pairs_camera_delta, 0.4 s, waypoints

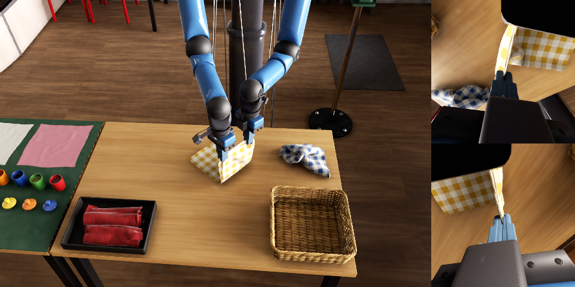R 25 45 1338, 7 70 71, 63 52 -57, 3. L 122 -15 1391, 3 72 69, -64 -52 57, 2. Base. Camera 1156, -3 -70 -72

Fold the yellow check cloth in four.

R: position x=-16 y=-6 z=+21 rotation rx=-2.1 ry=+1.8 rz=-1.7 grip=+2 | L: position x=-17 y=-8 z=+21 rotation rx=-3.0 ry=+1.3 rz=-1.0 grip=+2 | base forward=+0 left=+0 turn_left=+0.0
